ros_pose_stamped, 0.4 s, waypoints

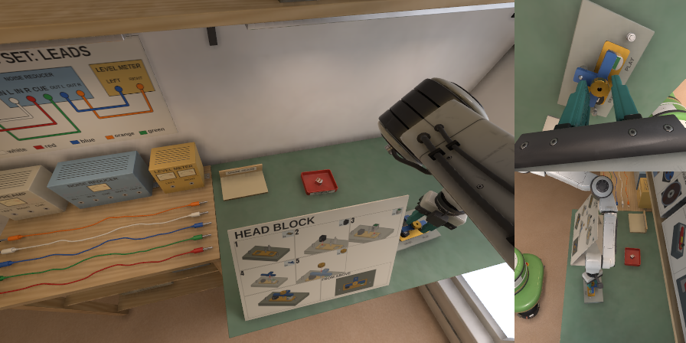R 641 -368 67, 0 1 -100, -82 -57 0, 33. Base. Camera 514 178 679, 58 -14 -80, -24 -97 0
pose: {position: {x: 0.6412, y: -0.3682, z: 0.0675}, orientation: {x: -0.886, y: 0.464, z: 0.002, w: 0.004}}
gripper: {position: 0.0326}
base: {forward: 0.0000, left: 0.0000, turn_left: 0.000}

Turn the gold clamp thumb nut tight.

pose: {position: {x: 0.6410, y: -0.3684, z: 0.0671}, orientation: {x: -0.999, y: 0.050, z: 0.001, w: 0.004}}
base: {forward: 0.0001, left: 0.0000, turn_left: 0.000}
